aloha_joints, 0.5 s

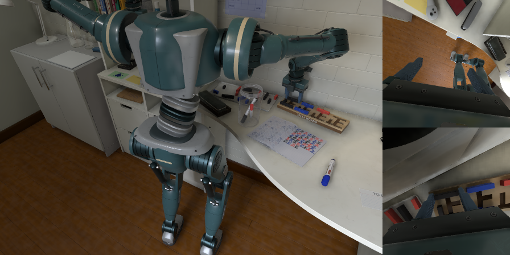R joints 85 54 -123 81 80 -46 59, 506 -397 39, 19 -9 -98, -40 -92 1, 57. L joints -1 112 14 128 -65 87 -140, 313 337 355, 0 0 -100, 0 -100 0, 110. Torso joints 416. Base. Camera -684 -364 756, 71 33 -63, 38 -92 -5
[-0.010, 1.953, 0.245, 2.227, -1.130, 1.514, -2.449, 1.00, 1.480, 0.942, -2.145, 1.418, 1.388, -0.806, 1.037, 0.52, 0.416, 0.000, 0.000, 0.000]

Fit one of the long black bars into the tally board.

[-0.009, 1.952, 0.244, 2.227, -1.130, 1.514, -2.449, 1.00, 1.481, 0.944, -2.143, 1.420, 1.387, -0.808, 1.037, 0.66, 0.416, 0.000, 0.000, 0.000]
